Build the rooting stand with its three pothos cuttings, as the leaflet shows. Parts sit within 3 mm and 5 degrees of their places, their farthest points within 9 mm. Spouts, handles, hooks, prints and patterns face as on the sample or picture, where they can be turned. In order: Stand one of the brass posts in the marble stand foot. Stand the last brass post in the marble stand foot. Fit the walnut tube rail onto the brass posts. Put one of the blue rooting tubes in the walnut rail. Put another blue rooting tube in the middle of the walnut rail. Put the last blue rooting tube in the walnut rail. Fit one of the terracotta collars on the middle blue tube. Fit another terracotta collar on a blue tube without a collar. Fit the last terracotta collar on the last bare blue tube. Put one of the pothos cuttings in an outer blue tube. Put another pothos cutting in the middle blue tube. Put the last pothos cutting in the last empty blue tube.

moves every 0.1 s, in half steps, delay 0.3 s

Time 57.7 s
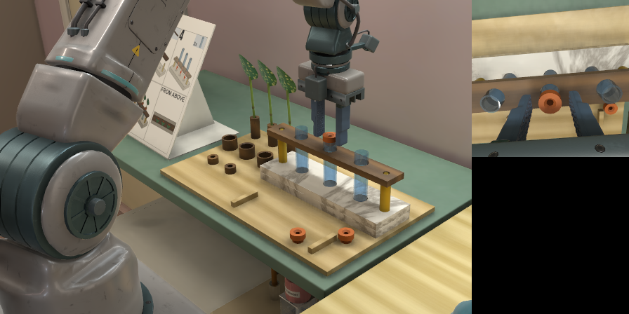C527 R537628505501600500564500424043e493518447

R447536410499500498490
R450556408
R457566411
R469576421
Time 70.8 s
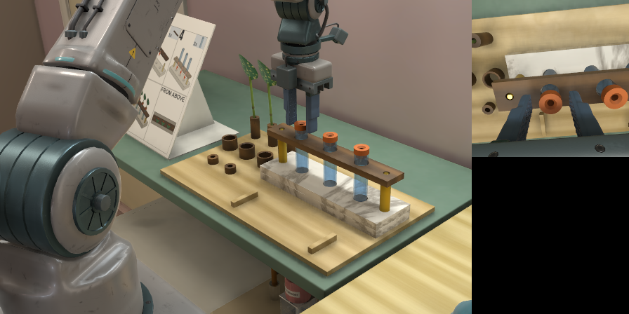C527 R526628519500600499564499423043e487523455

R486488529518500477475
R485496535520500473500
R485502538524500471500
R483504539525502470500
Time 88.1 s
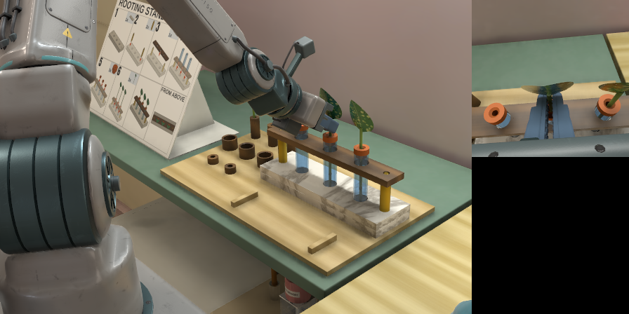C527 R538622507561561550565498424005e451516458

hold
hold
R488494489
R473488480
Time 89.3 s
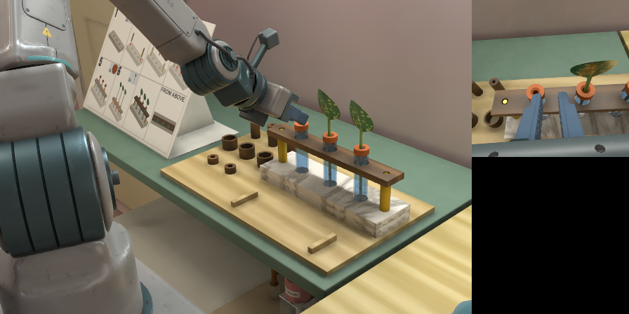C527 R521619516560560553568498426018e436517456

R451510601500492497500
R454510601500492497500
R455510603502492499500
R458508603502492499500
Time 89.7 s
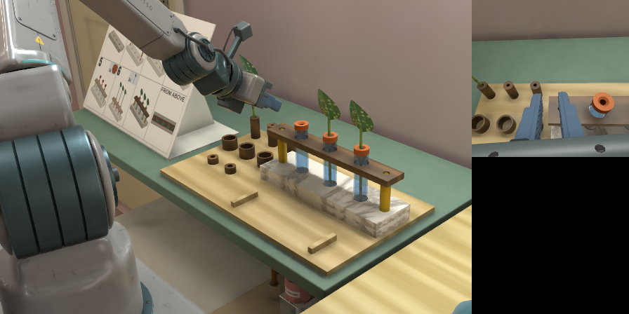C527 R512621534558560556571498430018e430524460

R463510600502492499500
R467510592502492499500
R477508572
R489506550502496499500
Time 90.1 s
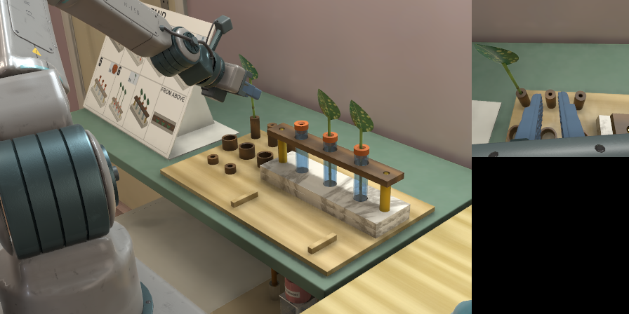C527 R502623555555559559575497434018e424535465

R496502525
hold
hold
hold
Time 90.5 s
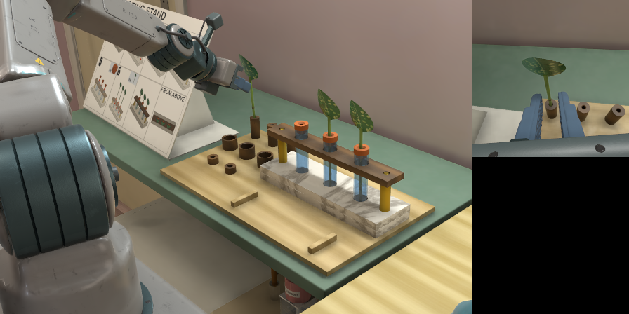C527 R498625569554558562577497436018e424544470

R510506510500500500495
R519510523
R524512527
R522508524
R514504512
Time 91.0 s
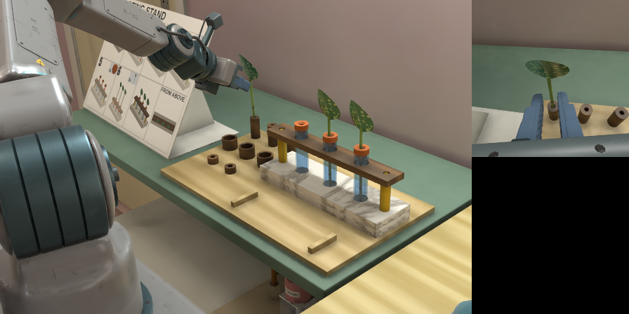C527 R499625570553558562577497436013e425545471

hold
R500500500
hold
R500500500500500500497
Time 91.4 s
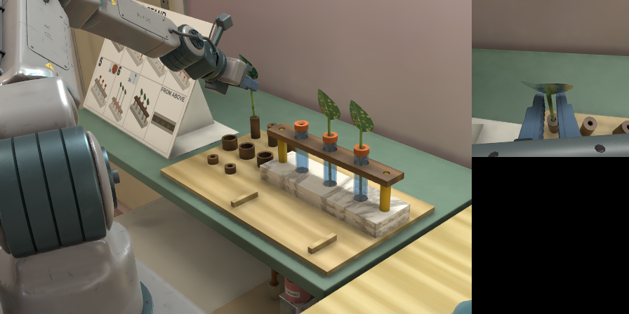C527 R503627575554558562577496436013e429549474

hold
hold
R500500500500500500497
hold
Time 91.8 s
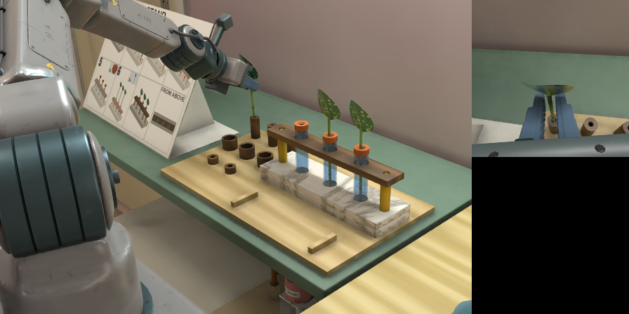C527 R503627575553558562577497436010e429549474

hold
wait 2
R499482498
R499462498
R498438497
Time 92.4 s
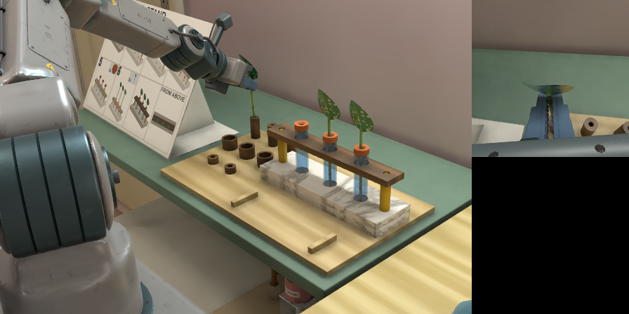C527 R503627575554558562577496436005e429550474

R499428496
R502428486
R511438470
R521448443
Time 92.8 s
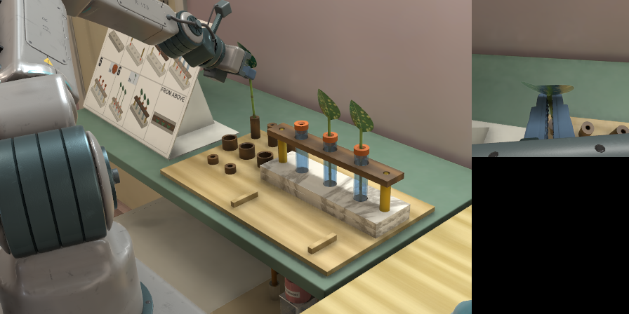C527 R502619574554558562577496436005e429545472

R532454424498500501500
R537458410500500503500
R542460407500500503500
R541464405498500504500
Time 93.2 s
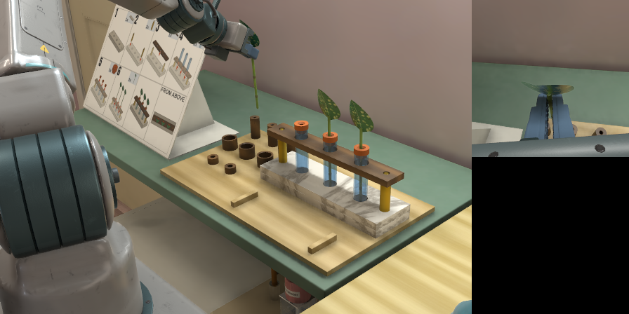C527 R506605564553558562577496436005e432528464

R541466405
R542468404
R544470406498500501500
R540476408
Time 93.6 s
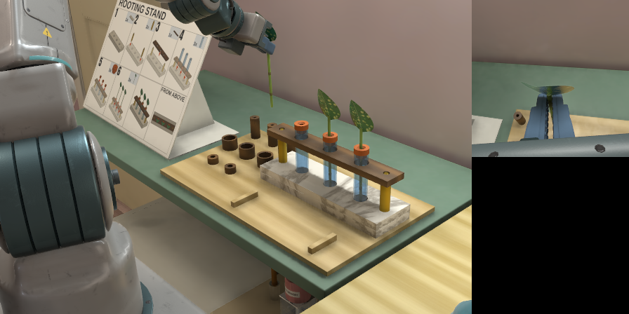C527 R514598547552560561577498436005e437516455

R538482415498500504500
R529494433
R520502456
R509506479
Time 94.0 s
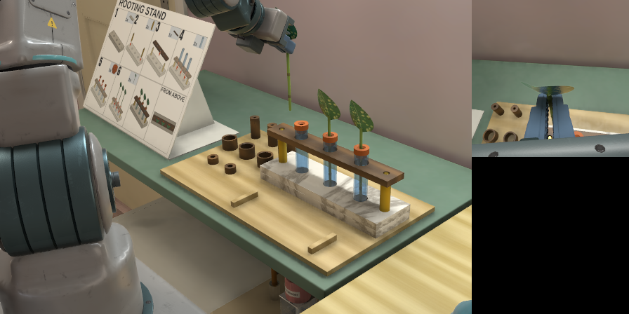C527 R522593528552560561577498437005e446503442

hold
hold
hold
R504508502500498500500
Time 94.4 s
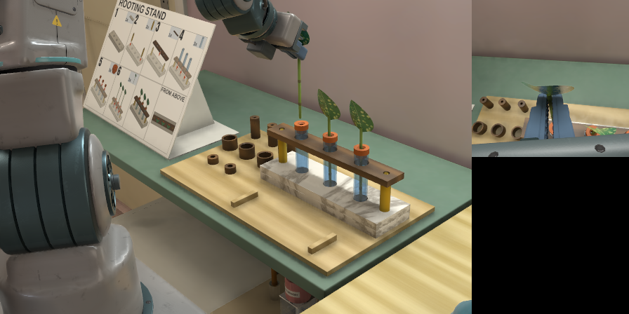C527 R526593520551561560577498436005e452498435

R505516504
R506522501500498500500
R500524500
R499534498e497518527
R500548500e497524537
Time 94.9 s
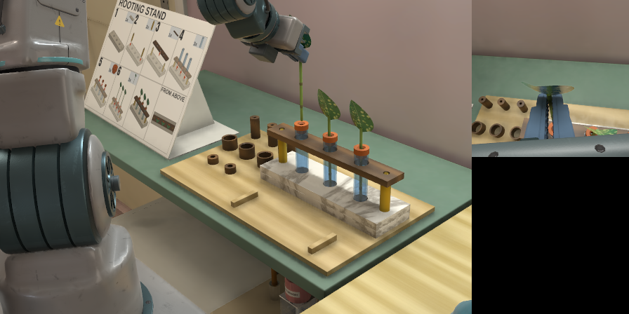C527 R526595521550561561578499437005e453499436

R500558500
R500558500
R502558499
R500558500
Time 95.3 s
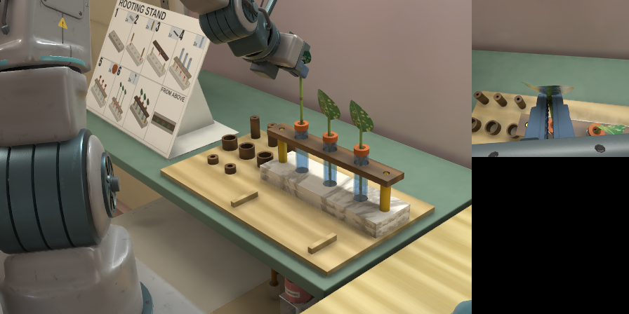C527 R526603521550561561578498438005e454502441

R500554500
R499546498
R500532497
R502520499
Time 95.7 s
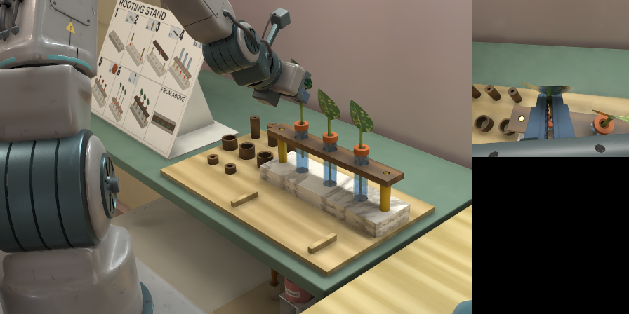C527 R526615521550562561578498438005e455508449

R500514500
R498512501
hold
R500502500
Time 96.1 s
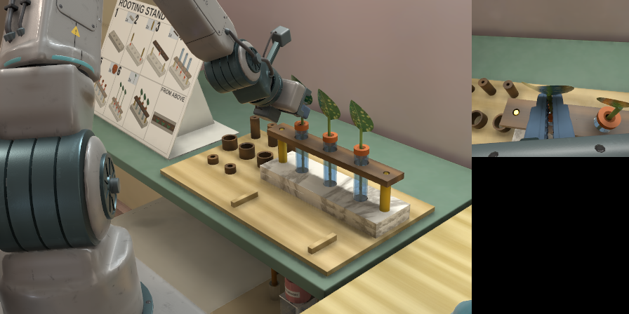C527 R527621520550561561578498438005e456513454

hold
hold
R500500500500500500513
hold
hold
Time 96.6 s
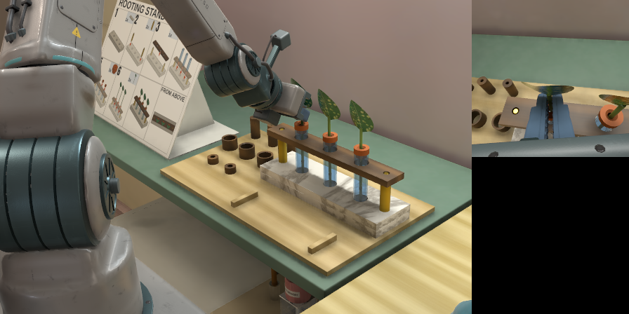C527 R526623521550561561578499438005e456514455

R500500500
hold
hold
R492494489
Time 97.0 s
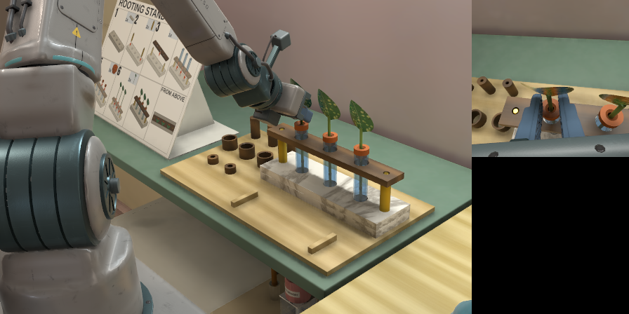C527 R526623521550561561578499438018e456514455

R480486475
R466474458
R459464446
R454458442
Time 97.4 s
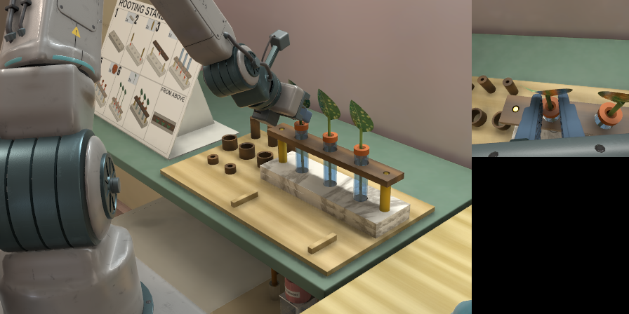C527 R525622519550561561578499438018e455514455

R455458443
R464468457e471466449
R479478471e479478466
R491490487
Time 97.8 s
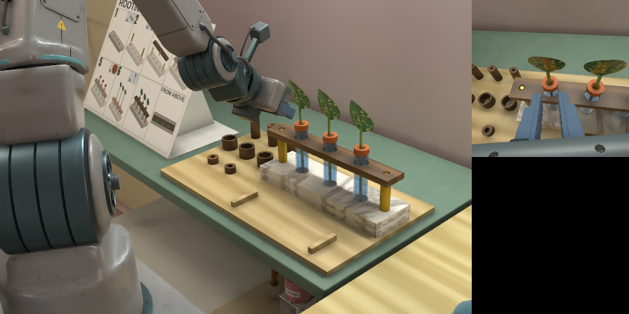C527 R517615509550561561578499438018e450505446

hold
hold
hold
hold
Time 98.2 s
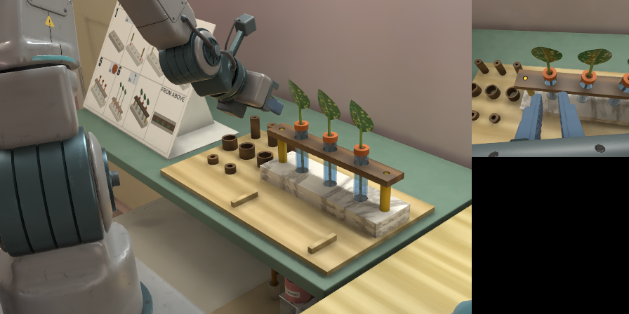C527 R513611503550561561578499438018e446500438

hold
hold
hold
hold
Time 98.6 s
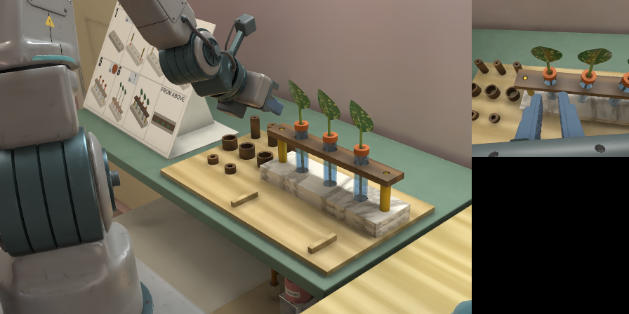C527 R513611504550561561578499438018e446500438

hold
hold
hold
hold
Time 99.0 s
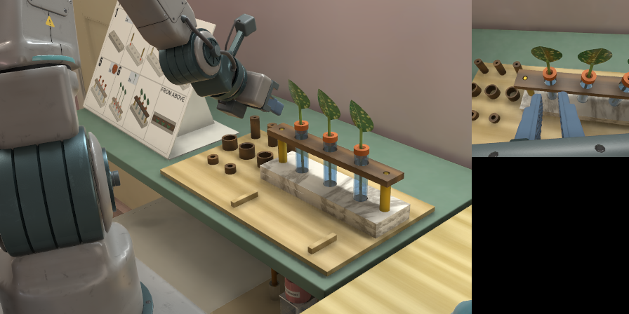C527 R513611504550561561578499438018e446500438

done
